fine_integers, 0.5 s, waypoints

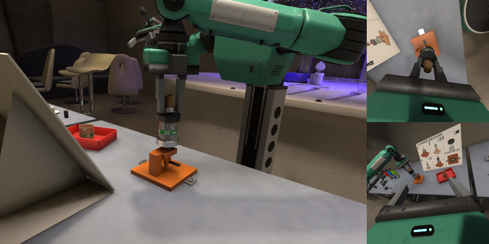R 537 -165 324, 69 63 -36, 57 -77 -28, 110. L 713 265 165, -1 -1 -100, -97 25 1, 32. Camera 1006 665 275, -62 -74 -28, -78 63 6
53738,-16506,32400,-21521,-4822,-13146,11000,71251,26509,16546,19192,-24676,-47,3168

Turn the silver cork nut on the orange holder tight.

53725,-16511,32407,-21516,-4827,-13158,11000,71273,26512,16478,29141,-11337,-113,3168
